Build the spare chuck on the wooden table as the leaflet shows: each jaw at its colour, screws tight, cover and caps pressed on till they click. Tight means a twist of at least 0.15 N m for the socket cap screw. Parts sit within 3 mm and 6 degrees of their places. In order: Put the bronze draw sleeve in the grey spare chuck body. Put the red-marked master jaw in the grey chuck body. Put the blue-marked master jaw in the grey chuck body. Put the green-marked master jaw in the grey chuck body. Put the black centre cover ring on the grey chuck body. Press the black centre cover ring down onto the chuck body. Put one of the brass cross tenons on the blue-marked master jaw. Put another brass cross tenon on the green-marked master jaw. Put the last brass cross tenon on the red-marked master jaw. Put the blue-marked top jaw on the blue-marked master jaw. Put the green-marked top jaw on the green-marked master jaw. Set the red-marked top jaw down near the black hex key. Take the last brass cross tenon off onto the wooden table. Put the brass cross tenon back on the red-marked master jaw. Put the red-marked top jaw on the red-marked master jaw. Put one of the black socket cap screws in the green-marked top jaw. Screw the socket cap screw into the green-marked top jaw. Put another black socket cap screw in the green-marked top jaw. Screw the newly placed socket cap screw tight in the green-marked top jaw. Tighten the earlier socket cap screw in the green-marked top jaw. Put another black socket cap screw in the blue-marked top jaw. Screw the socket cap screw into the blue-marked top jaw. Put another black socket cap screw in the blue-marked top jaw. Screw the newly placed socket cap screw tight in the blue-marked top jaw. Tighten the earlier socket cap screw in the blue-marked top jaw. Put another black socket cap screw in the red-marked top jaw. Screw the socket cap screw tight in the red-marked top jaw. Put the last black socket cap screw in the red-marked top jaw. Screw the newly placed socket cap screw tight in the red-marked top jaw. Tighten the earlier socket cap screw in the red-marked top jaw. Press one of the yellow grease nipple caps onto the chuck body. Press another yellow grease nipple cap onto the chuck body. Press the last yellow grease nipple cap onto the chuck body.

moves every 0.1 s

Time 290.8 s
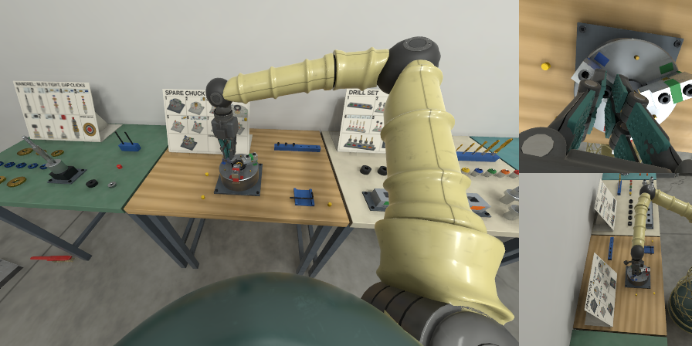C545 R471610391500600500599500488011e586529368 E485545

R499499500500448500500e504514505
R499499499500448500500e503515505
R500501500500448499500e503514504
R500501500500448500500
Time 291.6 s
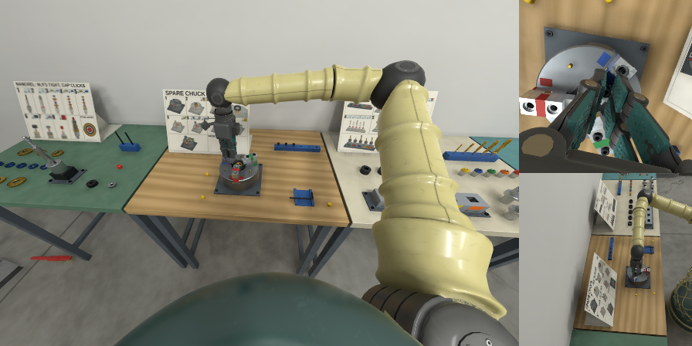C545 R471610392500600500511500599011e589541372 E485545

R499500499500455500489
R500500499500492499500e501501500
R500499500500531500500e499495499
R499500500500549500500e498491498
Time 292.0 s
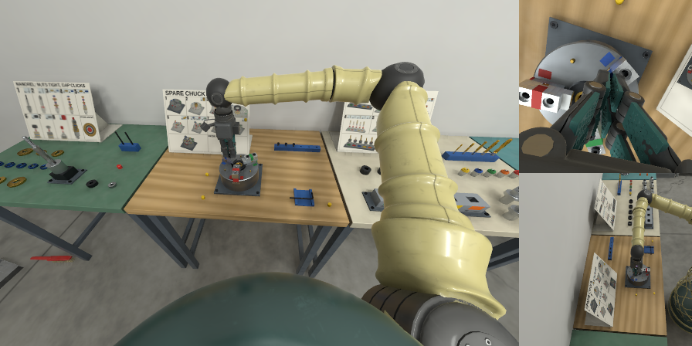C545 R471610392500600500516501599003e589542372 E485545

R499500499500552500500e498488497
R500500499500552500500e497489497
R500500499500552500500e497489497
R500500500500552500500
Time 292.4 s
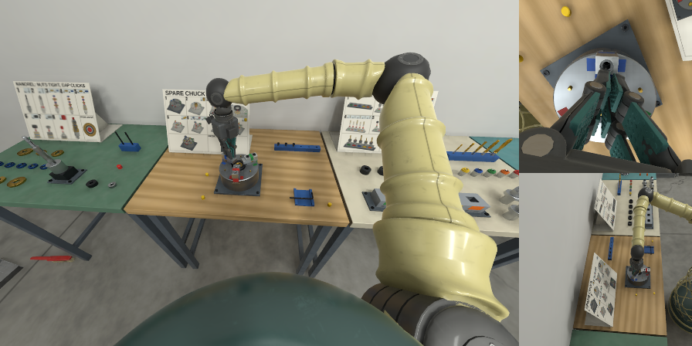C545 R471610392500600500582500558003e588537371 E485545

R500500500500553500500e497486496
R500500499500552500500e497489497
R500500499500552500500e497488496
R500500499500552500500e496486495
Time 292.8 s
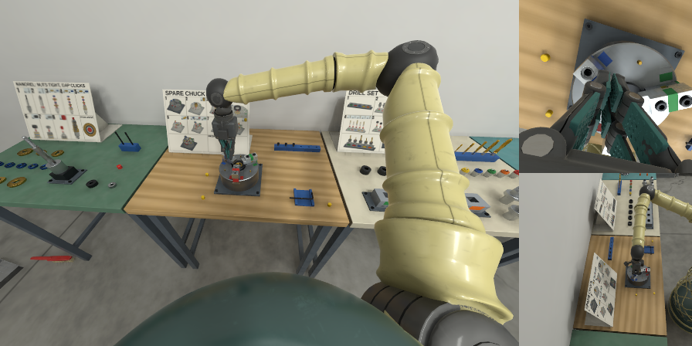C545 R471610392500600500598500482003e587531369 E485545

R499500499500552500500e495485495
R499500499500542500500
R499500500500521500500
Re501500500
